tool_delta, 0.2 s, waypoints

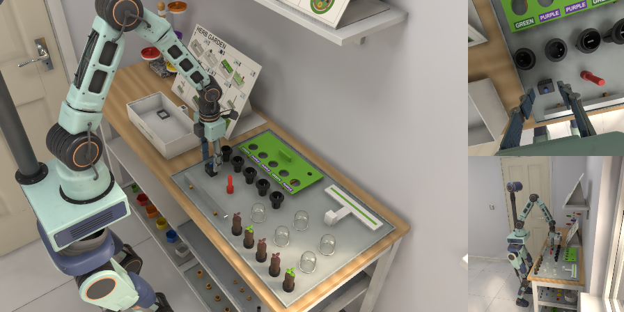R -79 992 1082, -1 100 0, 59 0 -81, 58. Base. Camera 1058, 0 67 74, 100 0 0

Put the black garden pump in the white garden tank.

R501500518500500500500 B500500500
